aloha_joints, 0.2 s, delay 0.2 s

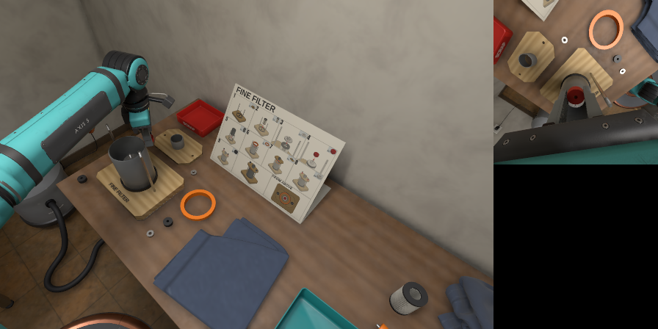R joints -12 1 89 0 89 -125, 656 129 1045, -1 0 -100, -68 -74 0, 29. Base. Camera 281 -432 1654, 56 33 -76, 52 -85 1
[-0.211, 0.024, 1.560, 0.006, 1.561, -2.186, 0.26, 0.000, 0.000, 0.000]

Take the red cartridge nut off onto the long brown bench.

[-0.052, 0.104, 1.591, 0.004, 1.449, -1.615, 0.00, 0.000, 0.000, 0.000]
